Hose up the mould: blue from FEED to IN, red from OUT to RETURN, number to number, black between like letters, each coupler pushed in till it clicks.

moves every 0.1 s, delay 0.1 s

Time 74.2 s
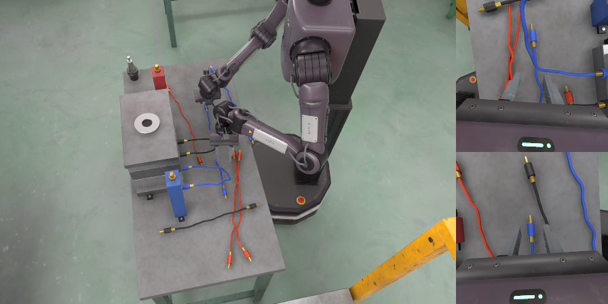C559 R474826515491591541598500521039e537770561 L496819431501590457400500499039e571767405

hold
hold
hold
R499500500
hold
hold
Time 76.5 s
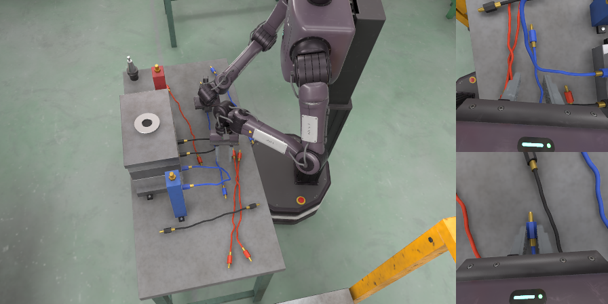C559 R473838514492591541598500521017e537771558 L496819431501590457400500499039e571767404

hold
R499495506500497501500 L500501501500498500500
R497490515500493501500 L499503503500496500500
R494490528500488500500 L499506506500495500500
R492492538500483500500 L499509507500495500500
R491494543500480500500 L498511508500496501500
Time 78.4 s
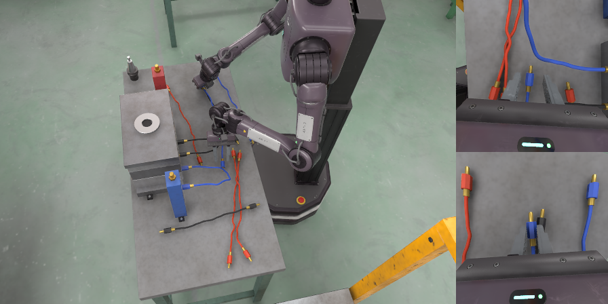C559 R466832542474590534579500562017e549769581 L494826435504590457401500490039e566769408

L501500500
hold
L502504501500501500500
L503511504500502500500
L503517504501503500500
L502519503
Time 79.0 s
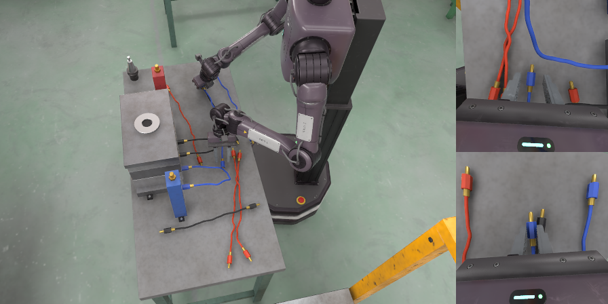C559 R466832542474590534579500562017e549769581 L494830436504590457400500492039e566769408

L502518502500501501500
L500514501
L500509500
hold
hold
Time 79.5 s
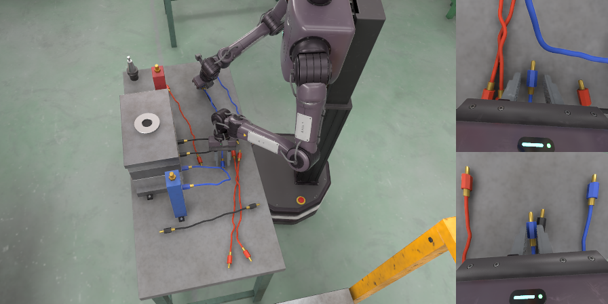C559 R466832542474590534579500562017e549769581 L495838437502591458400500494039e565769408

L501499500500500500462
hold
hold
hold
hold
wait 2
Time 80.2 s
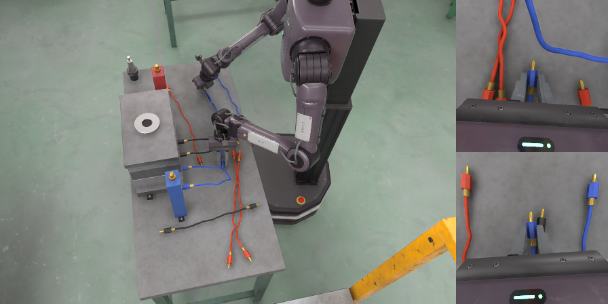C559 R466832542474590534579500562017e549769581 L495838437502591458400500494017e565769408

hold
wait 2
R501497500 L503491500
R502494500499501500500 L506481501
R503489497499501501500 L511473501501502501500
R502485492499500502500 L513467500501506502500
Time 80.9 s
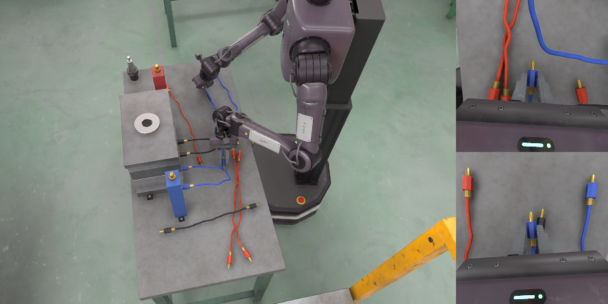C559 R466831542474591533579500561017e549769581 L496834437502591458400500494017e566768407

R499485482498495504500 L506464494502512505500
R495487472497490506500 L495463487503518508500
R493489464495486507500 L486464483503523510500
R492490459494484507500e489496501 L481465480502525512500
R493491453492483508500 L479466477500525513500
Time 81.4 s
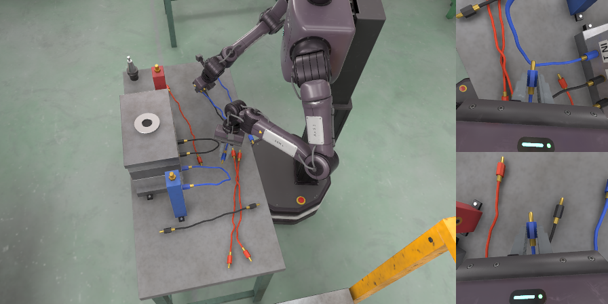C559 R464824528461589522568511573017e547768582 L494813431477591466404485525017e577759395

R494492449491482508500 L478466474499524514500
R497492441489480508500 L477463470497523514500e546493517
R499491437488479508500 L477461465495521514500e542508538
R501491441488481506500 L480466462495518512500e526520548
R502491447489483504500 L485472462497515510500e506515527
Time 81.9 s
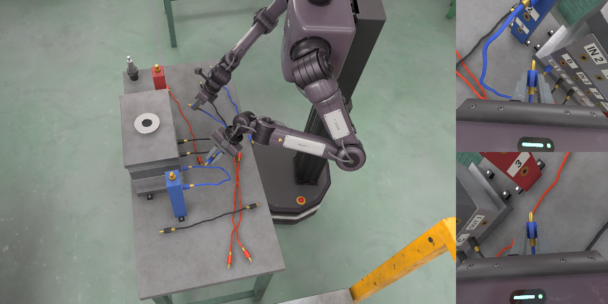C559 R462820500446584492538532587017e539766580 L483795416445581478428468561017e599753401

R504490448489483503500 L488478461499515507500e493504497
R506487443488481502500 L491484456503518505500e488491474
R508484441488480501500 L495492453508520502500e486482463
R510482445490481500500 L500505456511522498500
R510482451491483499500e489500474 L504519464512522496500
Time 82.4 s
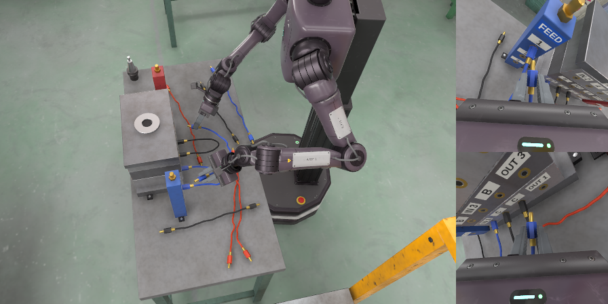C559 R465813465454575453503554584017e537769569 L477786390432573506460456580017e597753399

R509483458493485498500 L507533475513520495500
R507485465494487498500 L509543485511517495500e478479471
R505490475496490499500 L508545496508512496500e481482477
R502495485498493500500 L505541505504507497500e483494489
R499500493 L498533513501503499500
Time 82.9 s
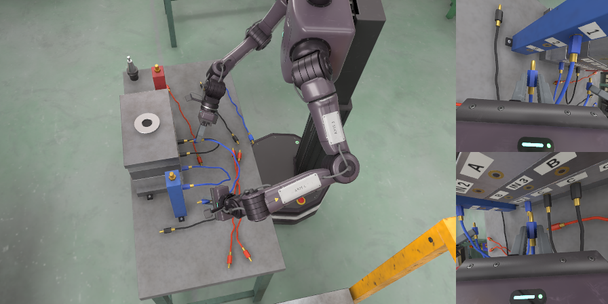C559 R469806445469571436485563576017e531768556 L480807380446573541481442579017e586743383

R497503499 L494528517500501500500
R496504500 L493526518
R495504500 L493524517
R497503500 L494520514
R498502501 L496513510
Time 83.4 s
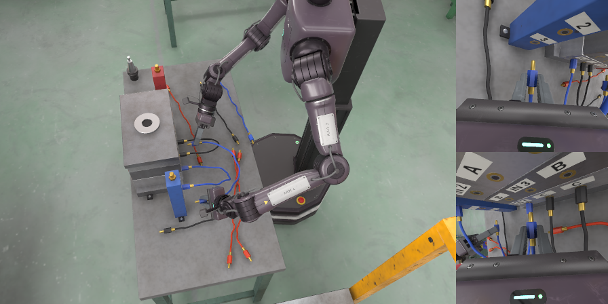C559 R466808443470570435484563576017e529767554 L476822389447573542482442579017e580748385

hold
L502500502
hold
hold
R496499500 L496498500500501500500
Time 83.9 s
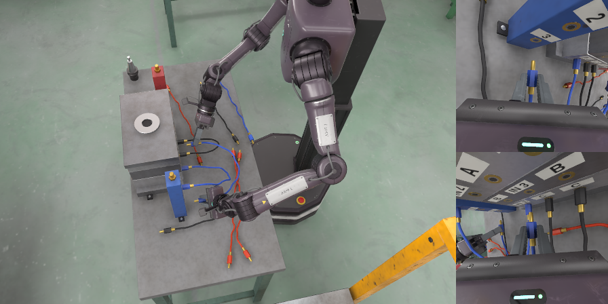C559 R466808443470570435484563576017e529767554 L476825391447573542482442579017e579750386

R490500499 L491498499
R486500498499501500500 L487498498
R486499497499501501500 L487499498
R487499498 L488498498500501500500
R489499499 L490498498
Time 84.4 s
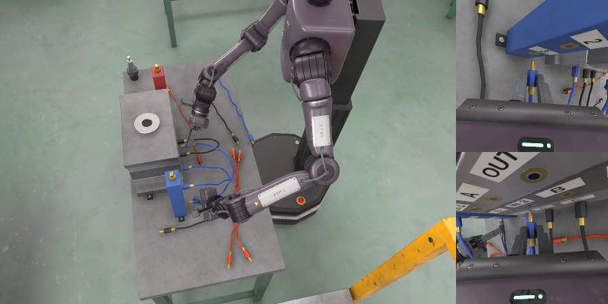C559 R459809442469570435484563576017e527765551 L470825389447573543483441579017e573750385

R491498499 L491498499
R491498499 L491498499
R489500498 L489499499
R484500498500501501500 L485499498500499501500
R479500496499502502500 L480499497500498502500
